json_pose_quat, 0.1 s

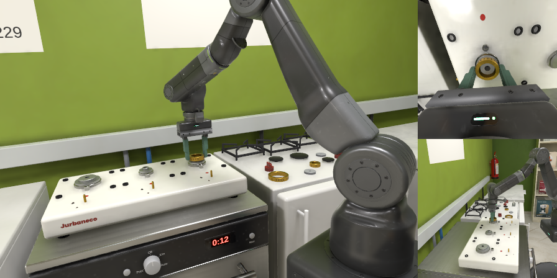R 609 52 953, 2 0 -100, 25 97 0, 53. Base. Camera -159 528 1215, 80 -56 -23, -58 -81 -7
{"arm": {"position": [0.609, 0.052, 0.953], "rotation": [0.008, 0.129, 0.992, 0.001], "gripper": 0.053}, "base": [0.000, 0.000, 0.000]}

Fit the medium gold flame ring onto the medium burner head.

{"arm": {"position": [0.609, 0.052, 0.951], "gripper": 0.044}}
